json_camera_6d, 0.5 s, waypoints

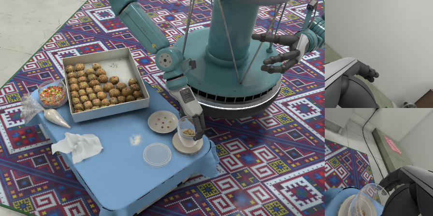R 87 58 1024, 2 74 67, 49 58 -65, 73, tips 15 3 124, 21 91 126, 4 90 126. L 250 -147 835, -100 0 -5, -3 -71 70, 96, tips 15 12 123, 21 -106 124, 4 -106 125. Camera 851, 2 -70 -72
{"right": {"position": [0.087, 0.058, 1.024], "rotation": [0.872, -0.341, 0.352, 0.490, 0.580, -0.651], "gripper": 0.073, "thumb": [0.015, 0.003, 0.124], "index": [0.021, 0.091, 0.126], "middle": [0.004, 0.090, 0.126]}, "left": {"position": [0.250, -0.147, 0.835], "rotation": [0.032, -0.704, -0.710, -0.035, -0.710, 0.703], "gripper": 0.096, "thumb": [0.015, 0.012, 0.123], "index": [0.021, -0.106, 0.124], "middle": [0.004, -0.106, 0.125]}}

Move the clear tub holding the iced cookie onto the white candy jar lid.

{"right": {"position": [0.087, 0.064, 1.029], "rotation": [0.872, -0.341, 0.352, 0.490, 0.579, -0.651], "gripper": 0.059, "thumb": [0.015, 0.010, 0.125], "index": [0.021, 0.086, 0.126], "middle": [0.004, 0.088, 0.126]}, "left": {"position": [0.250, -0.147, 0.835], "rotation": [0.031, -0.703, -0.711, -0.033, -0.711, 0.702], "gripper": 0.096, "thumb": [0.015, 0.012, 0.123], "index": [0.021, -0.106, 0.124], "middle": [0.004, -0.106, 0.125]}}
